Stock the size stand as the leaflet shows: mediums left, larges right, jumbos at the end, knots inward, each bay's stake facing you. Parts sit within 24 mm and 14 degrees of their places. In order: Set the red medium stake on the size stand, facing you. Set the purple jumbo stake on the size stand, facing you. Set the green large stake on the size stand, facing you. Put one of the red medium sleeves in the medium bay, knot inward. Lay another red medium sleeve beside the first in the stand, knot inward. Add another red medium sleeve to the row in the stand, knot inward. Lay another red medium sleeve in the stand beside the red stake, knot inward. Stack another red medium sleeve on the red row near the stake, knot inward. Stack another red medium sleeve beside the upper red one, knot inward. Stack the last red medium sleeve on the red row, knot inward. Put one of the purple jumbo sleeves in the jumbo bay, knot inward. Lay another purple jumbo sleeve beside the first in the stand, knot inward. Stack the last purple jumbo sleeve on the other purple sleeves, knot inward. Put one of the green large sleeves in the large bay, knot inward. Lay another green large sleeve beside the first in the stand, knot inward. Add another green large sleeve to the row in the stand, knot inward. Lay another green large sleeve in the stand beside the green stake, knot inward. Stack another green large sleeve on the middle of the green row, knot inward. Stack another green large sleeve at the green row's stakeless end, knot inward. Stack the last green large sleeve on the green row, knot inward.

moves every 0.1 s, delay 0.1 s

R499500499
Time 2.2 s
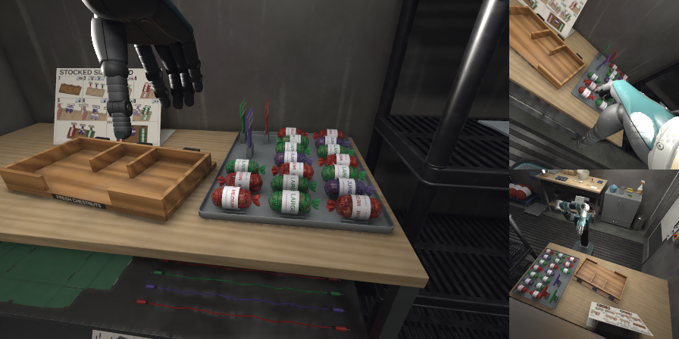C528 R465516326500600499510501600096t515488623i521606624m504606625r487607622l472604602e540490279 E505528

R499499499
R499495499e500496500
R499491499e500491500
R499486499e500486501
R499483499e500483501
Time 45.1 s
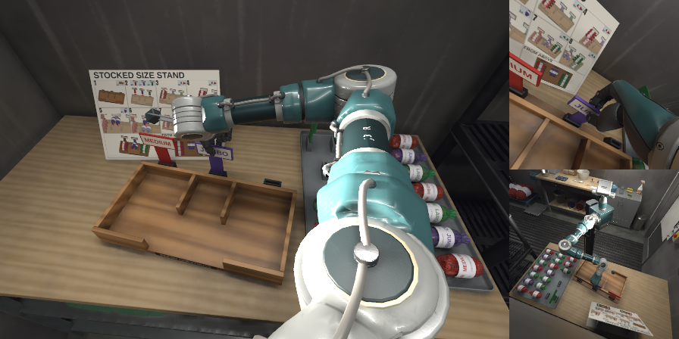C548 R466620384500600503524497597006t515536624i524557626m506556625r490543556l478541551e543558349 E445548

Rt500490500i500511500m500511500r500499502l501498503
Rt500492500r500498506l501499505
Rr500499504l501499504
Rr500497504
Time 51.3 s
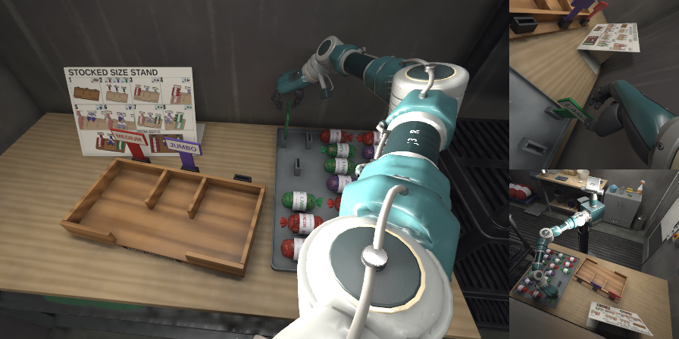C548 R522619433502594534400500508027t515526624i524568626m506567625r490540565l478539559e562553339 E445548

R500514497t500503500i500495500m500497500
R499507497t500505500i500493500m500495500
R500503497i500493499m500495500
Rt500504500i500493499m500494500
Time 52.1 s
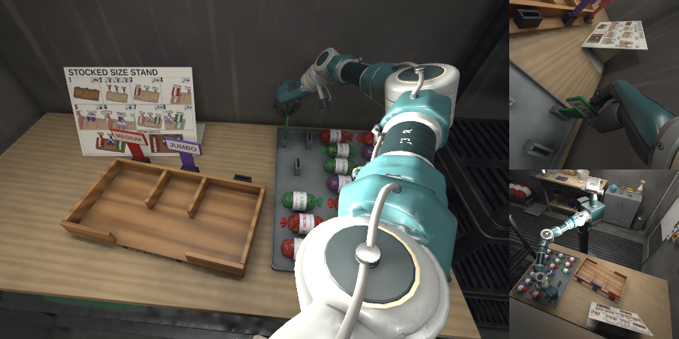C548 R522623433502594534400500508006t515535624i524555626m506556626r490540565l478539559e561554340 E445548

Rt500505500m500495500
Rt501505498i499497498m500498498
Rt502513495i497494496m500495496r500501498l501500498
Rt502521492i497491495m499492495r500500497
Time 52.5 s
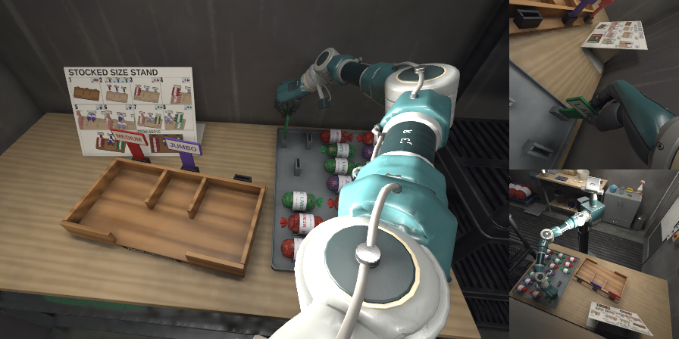C548 R522623433502594534400500508002t515536624i524553626m506553625r490540565l478539559e561554340 E445548

Rt502521492i497490496r500500497l501501497
Ri497489496m499491495r500500497
Rr500500497l501500498
Rr500500497l500500498
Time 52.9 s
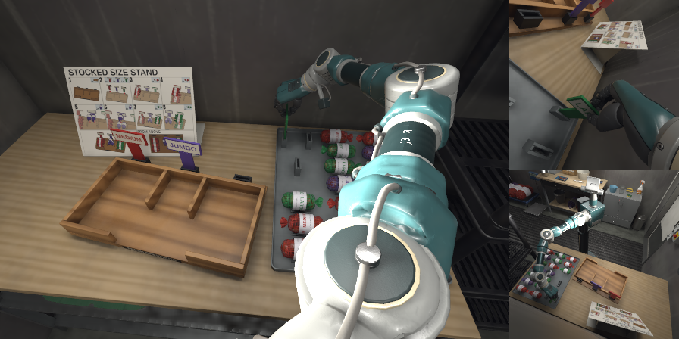C548 R522623432502594534400500508001t515537624i523553626m506553625r490540560l479540555e561554340 E445548

Rl500500498
R500495498m500491496r500501497l500500498
R500490498
R499482498r500501498l500501498
R496474498
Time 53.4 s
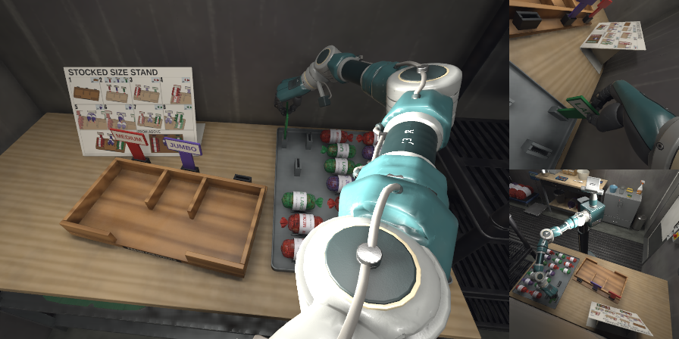C548 R522620433502594534400500508001t515537624i523553626m507553625r490541558l479540553e562553339 E445548

R489468499500502500500
R478466500500504500500r499501499l500501499
R465469502500506500500
R451476503500507500500
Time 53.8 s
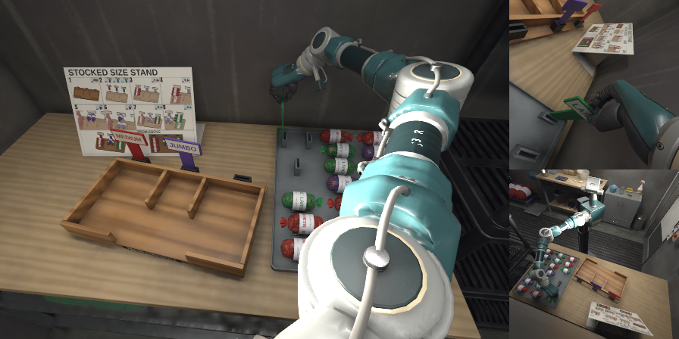C548 R514607434504594534401500512001t515537624i523553625m507553625r490542556l478542551e562552340 E445548

R441482504500509500500
R435487503501512500500
R435490500501516500500
R437492494501520501500e473497513
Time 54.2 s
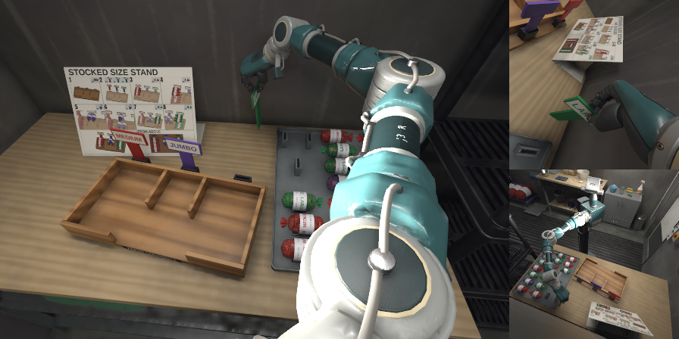C548 R490602435509594533404500528001t515537624i523553625m507553625r490542556l478542551e552553345 E445548

R445494486501524501500
R455496479501526501500
R467498473501529501500
R480498465502532501500
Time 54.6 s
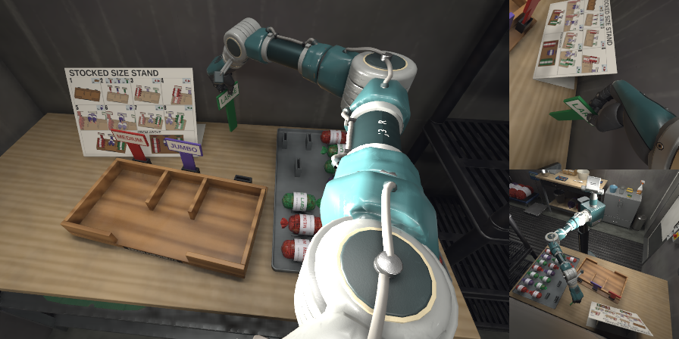C548 R471602428520594528419499559001t515537624i523553625m507553625r490542556l478542551e545552348 E445548

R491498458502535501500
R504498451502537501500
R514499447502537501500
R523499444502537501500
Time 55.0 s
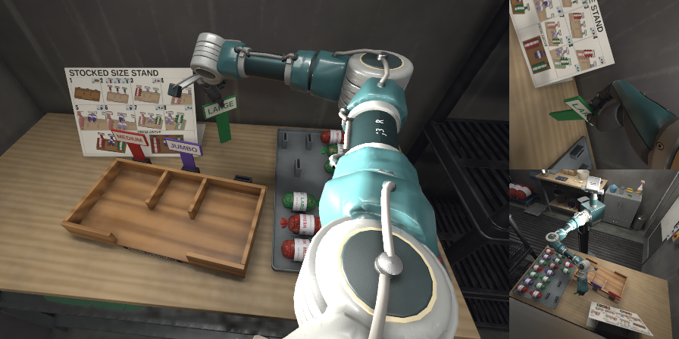C548 R471602409530594518457497590001t515537624i523553625m507553625r490542556l478542551e546552348 E445548

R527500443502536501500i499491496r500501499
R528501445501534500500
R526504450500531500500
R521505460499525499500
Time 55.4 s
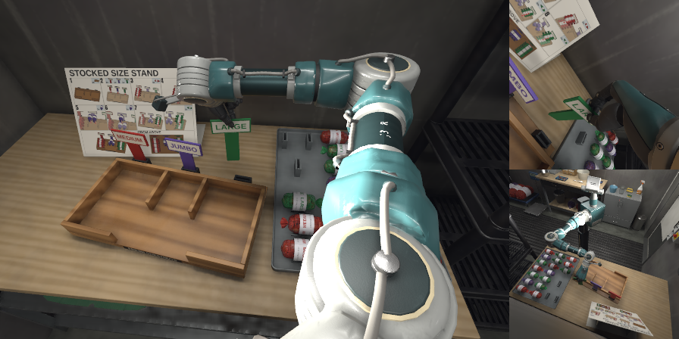C548 R482602388533594505502494600001t515537624i524552625m507553625r490543556l478542551e548553347 E445548

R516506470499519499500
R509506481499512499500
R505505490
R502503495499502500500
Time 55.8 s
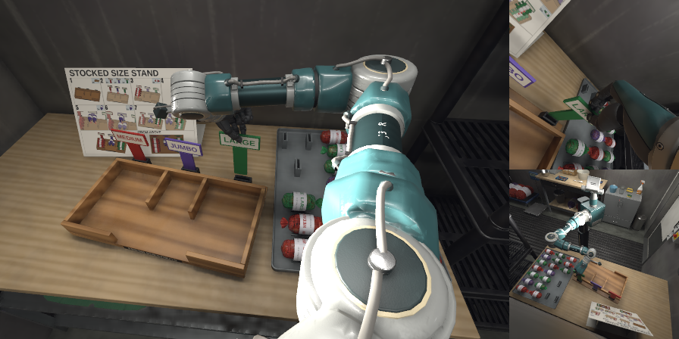C548 R486605379534594499520494598001t515537624i524552625m507553625r490543556l478542551e547554348 E445548

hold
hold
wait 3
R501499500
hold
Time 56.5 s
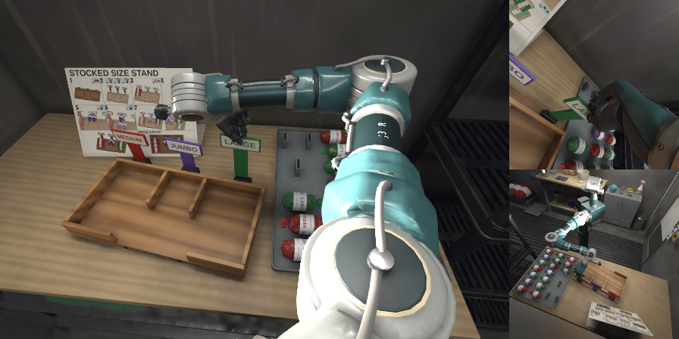C548 R486605379534594498521495598001t515537624i524552625m507553625r490543556l478542551e547554347 E445548

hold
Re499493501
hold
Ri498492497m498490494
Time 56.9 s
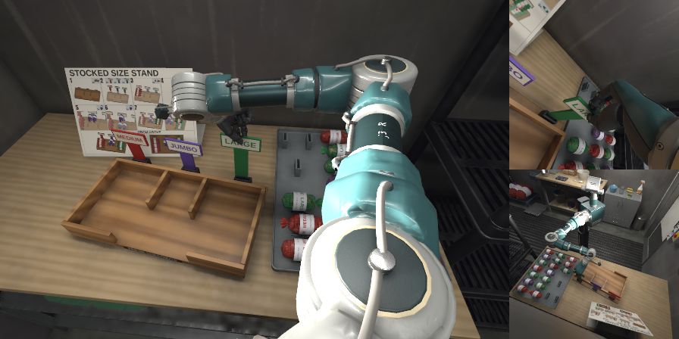C548 R486605379534594498521495598001t515537624i524552625m507553625r490543556l478542551e547552347 E445548

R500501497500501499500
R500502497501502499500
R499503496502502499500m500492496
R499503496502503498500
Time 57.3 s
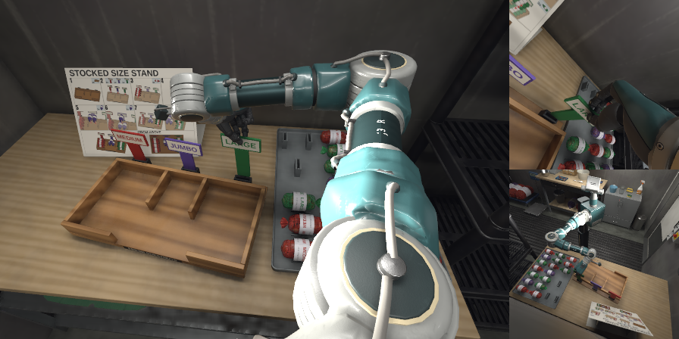C548 R486606379535594498523494597001t515537624i524553626m505553625r490543556l478542551e546552348 E445548

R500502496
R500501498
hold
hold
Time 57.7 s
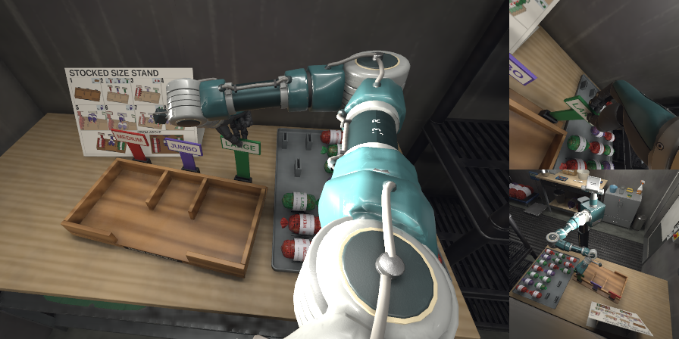C548 R486607378537593498525492597001t515537624i524553626m506553625r490543556l478542551e545552348 E445548

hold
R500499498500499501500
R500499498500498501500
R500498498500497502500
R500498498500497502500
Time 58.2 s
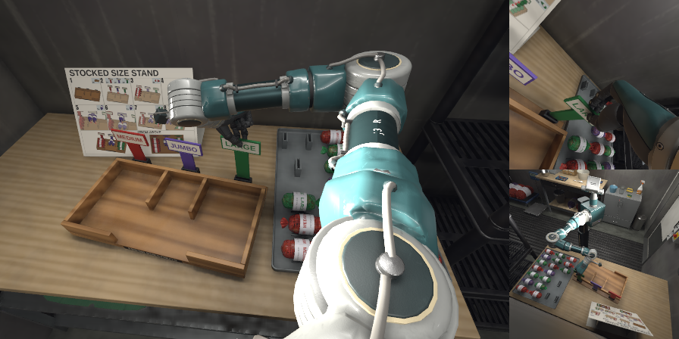C548 R486607378536593499523493597001t515537624i524553626m506553625r490543556l478542551e546552348 E445548

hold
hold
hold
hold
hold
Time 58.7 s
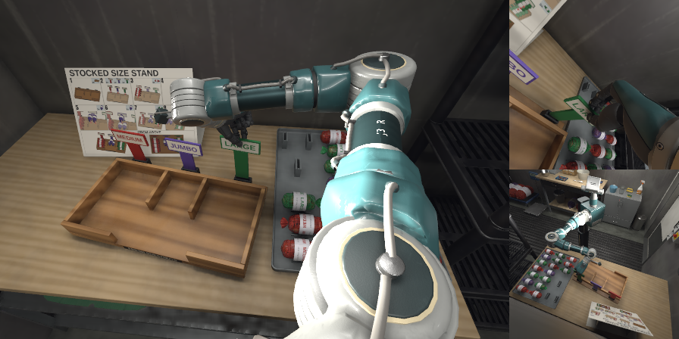C548 R486606378534594499521493597001t515537624i524553626m506553625r490543556l478542551e547552348 E445548

R500501498
R500502498500499500500
R500504498
R500505499
R500506499
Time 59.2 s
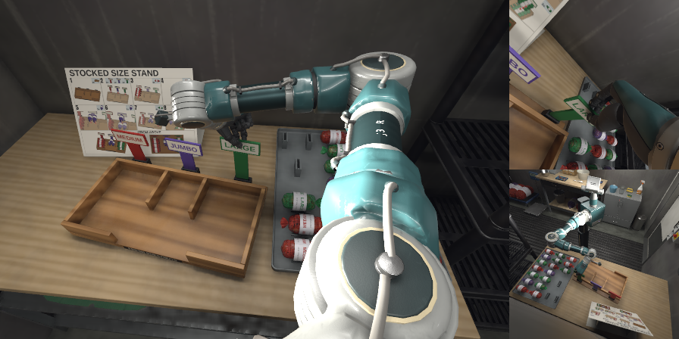C548 R486608378534594499520493598001t515537624i524553626m506553625r490543556l478542551e547553348 E445548

R500506498
R500504498
hold
hold
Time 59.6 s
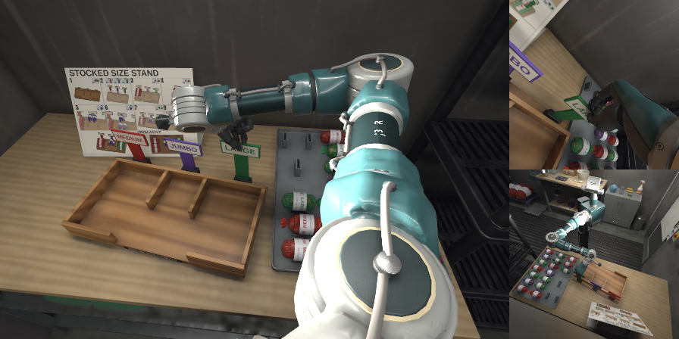C548 R486610378534594499520493598001t515537624i524553626m506553625r490543556l478542551e546553348 E445548

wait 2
R500503498
R500507498
R501511499
R501512499
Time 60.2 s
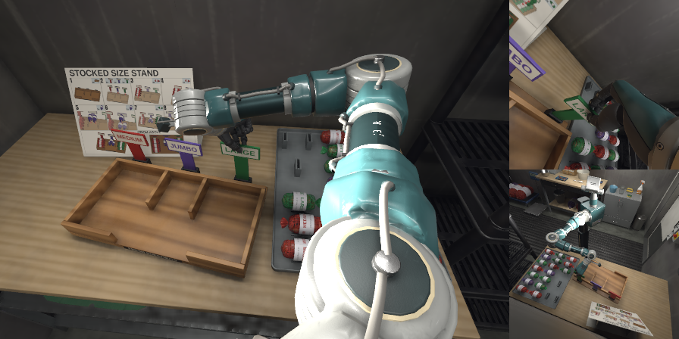C548 R486613378534594499520493598001t515537624i524553626m506553625r490543556l478542551e546554348 E445548

R500511499
R500510498t501515494i498493497m500494497
R500506498t500505498i500498499m500498499
R500504498t500499500i500501500m500501500
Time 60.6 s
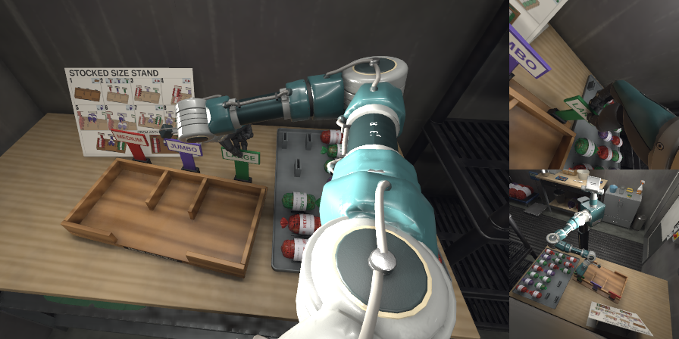C548 R486617378534594499520493598002t515537624i524553626m506553625r490543556l478542551e545555348 E445548

Rt500499500i500501500
Rt500499500i500502500m500502500
Rt500498500i500502500m500502500
Rt500495500i500507500m500507500r500499501l500499501
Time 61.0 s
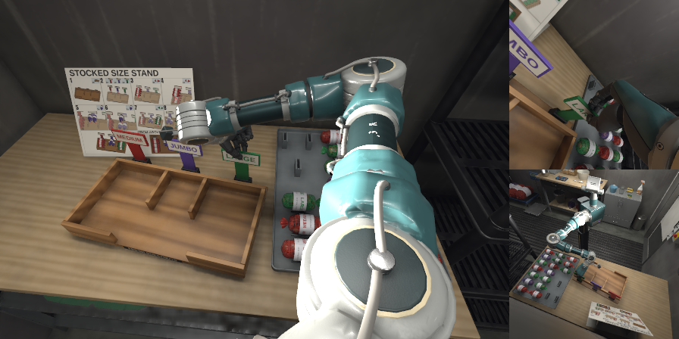C548 R486618378534594499520493598006t515535624i524556626m506556625r490543556l478542551e545555348 E445548

Rt500490500i500512500m500511500r500499502l500500503
Rt500493500m500510500r500500505l501498505
Rr500499504l501499503
Rr500499507l501498505
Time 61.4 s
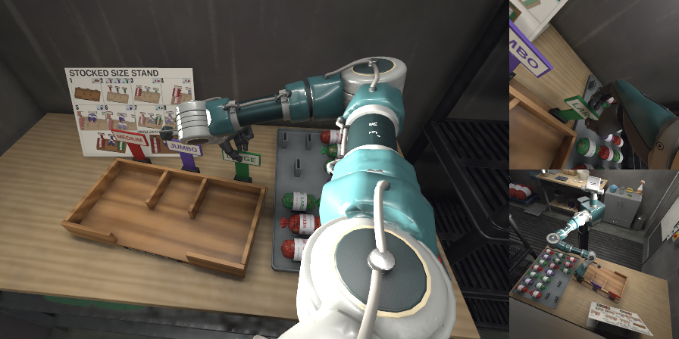C548 R486618378534594499520493598026t515526624i524567626m506567625r490542560l478540555e545555348 E445548

hold
hold
Rr500500502l500500501
hold
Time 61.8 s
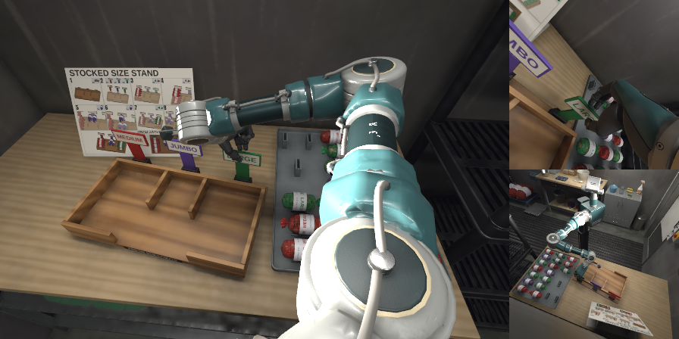C548 R486618378534594499520493598027t515526624i524568626m506567625r490541565l478539559e545555348 E445548

R500498499
R500489498
R500477498
R500460498
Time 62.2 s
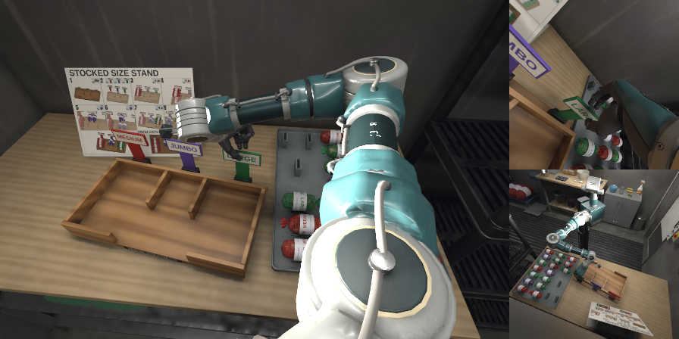C548 R486614378534594499520493598027t515526624i524568626m506567625r490540566l478539559e546554348 E445548

R500448499
R501451499
R501464498
R500481498
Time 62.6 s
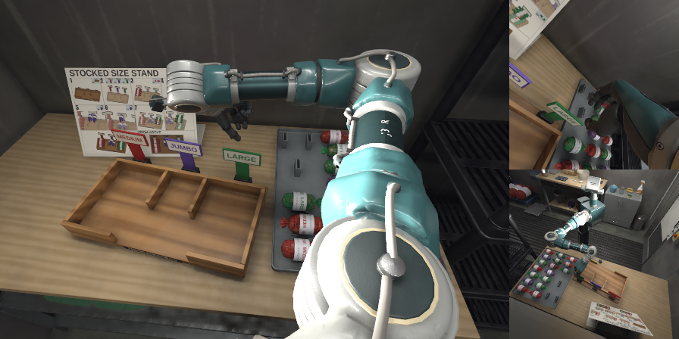C548 R486596378534594500520493598027t515526624i524568626m506567625r490540566l478539559e547551348 E445548

hold
hold
hold
hold
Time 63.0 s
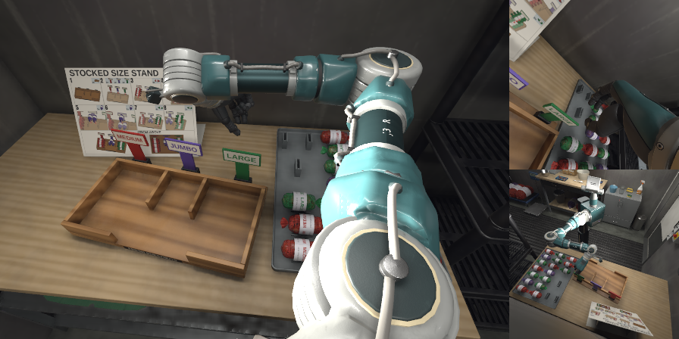C548 R486594378534594499520493598027t515526624i524568626m506567625r490540566l478539559e547551348 E445548

hold
Rt500498501i499503501m500498499
Rt500489502i498514502m499488491
Rt500475502i495527501m499481475
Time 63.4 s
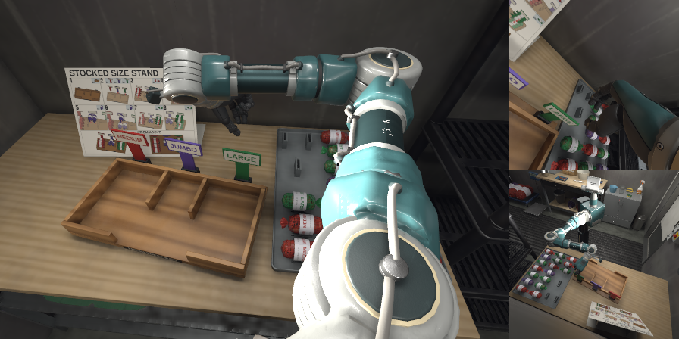C548 R486594378534594499520493598031t515522625i523573627m506563622r490540566l478539559e547551348 E445548

Rt500469499i494530498m500479458
Rt500474497i494523496m501489463
Ri496511497m501499479
Rm500500492
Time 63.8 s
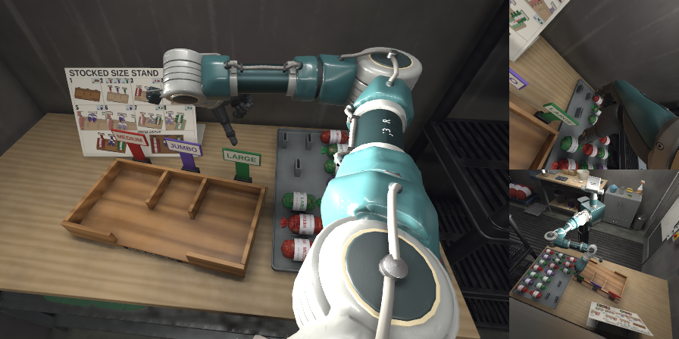C548 R486594378534594499520493598069t515490624i516604624m506544578r490540566l478539559e547551348 E445548

Rm500500497
Rt501504501i499500500
R503500503t500510501i499494501m500500499
R506503508500500501500t500515501i500489502
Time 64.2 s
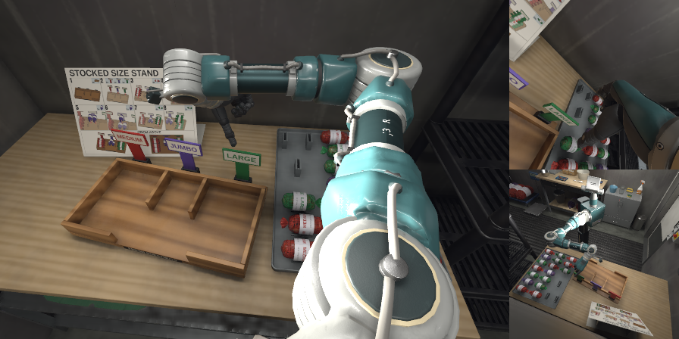C548 R486594378534594500520493598065t515493624i515603624m506544575r490540566l478539559e547551347 E445548

R512507518500500502500t500512500i500488501
R518511527500499503500t500510500i500488500
R526516537500498504500t500505500i500490500
R533520544500498505500t500506500i500497500m500500499
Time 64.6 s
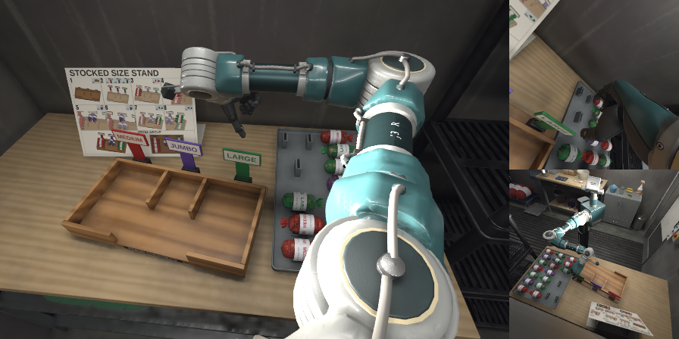C548 R492599389531595499519494598043t515507624i515587625m506544575r490540566l478539559e554552345 E445548

R538523547500498506500t500501500i500499500
R541523547501497506500t500503500i500497500
R545523544501497506500t501509500i501489500m500500498r500500498l501500499e524503485
R548524542501497507500t500499500i500499500m500500499r500499500l501500500e521504486
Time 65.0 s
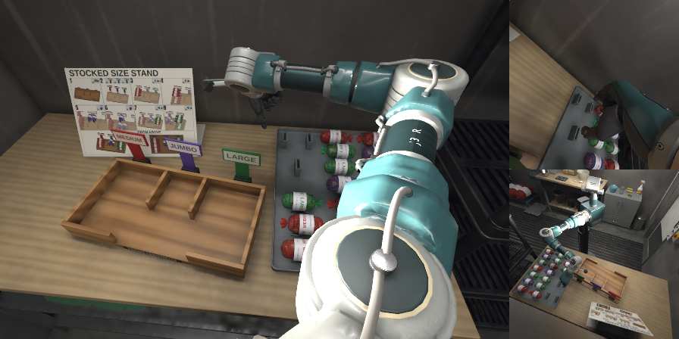C548 R508608408523597500516496599036t515512625i515582626m506544573r490541566l478539559e564552339 E445548

R551524538500498507500m500500501r500500501
R553524535500498507500r500500501l500500501
R556524530500497506500
R558525526501497506500
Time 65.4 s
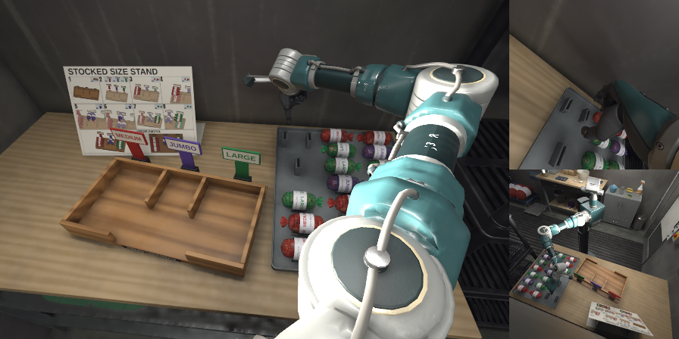C548 R529618423514599500513498599040t515509625i515584625m506544574r490540566l479539559e570551334 E445548

R560524521501498506500
R561524518500498507500
R560523514499498506500
R557523511500498506500
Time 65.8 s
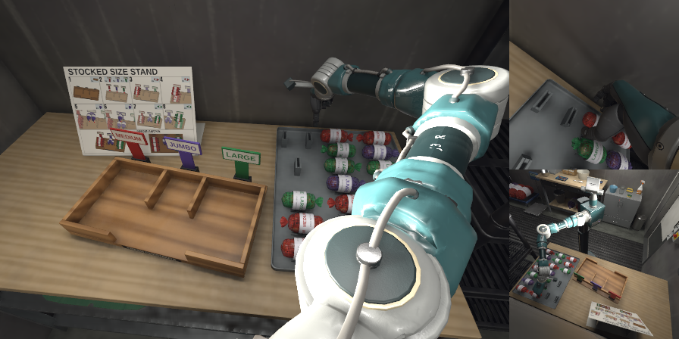C548 R553628432505600499510500599041t515509624i515584625m506544574r490540566l479539560e572551332 E445548

R547521508500498505500
R537518506501499503500
R523512503501499502500
R511508500
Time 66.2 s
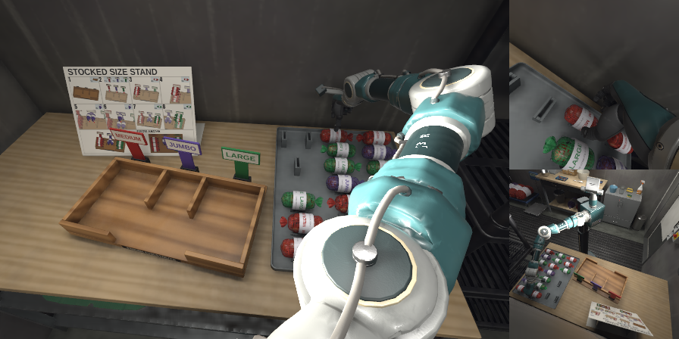C548 R569636435500600500509500600041t515509624i515584625m506544574r490540566l479539560e569553335 E445548

R503503498
R499501497
hold
hold
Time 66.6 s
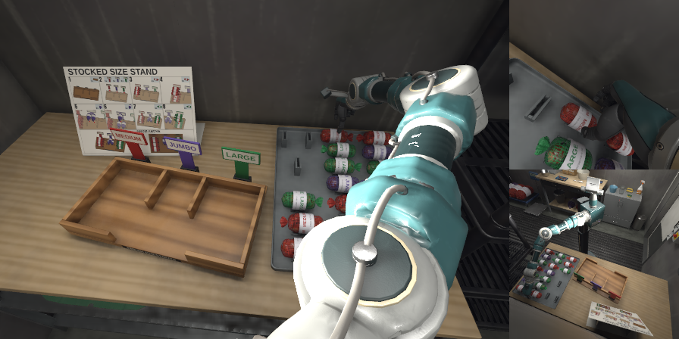C548 R570637436500600500508500600041t515509624i515584625m506544574r490540566l479539560e568553336 E445548

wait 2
R498504496
R499512494
R498520494
R498522495
